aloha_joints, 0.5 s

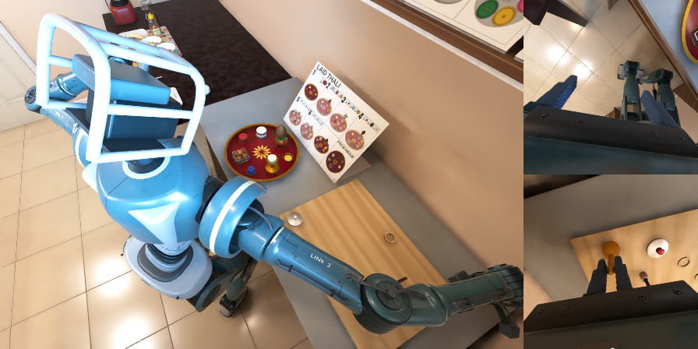R joints 78 95 -90 49 100 -81 75, 237 -767 83, 1 1 -100, -85 53 -1, 15. L joints 109 91 -79 140 -67 109 -128, 247 329 238, 0 0 -100, 0 -100 0, 110. Torso joints 337. Base. Camera -119 -392 848, 48 31 -82, 52 -85 -1
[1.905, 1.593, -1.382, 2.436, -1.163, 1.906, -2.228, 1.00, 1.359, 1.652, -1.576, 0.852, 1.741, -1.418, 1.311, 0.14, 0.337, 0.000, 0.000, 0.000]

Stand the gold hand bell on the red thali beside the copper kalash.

[1.902, 1.594, -1.380, 2.436, -1.163, 1.906, -2.229, 1.00, 1.411, 1.750, -1.486, 1.176, 1.636, -1.510, 1.469, 0.08, 0.337, 0.000, 0.000, 0.000]
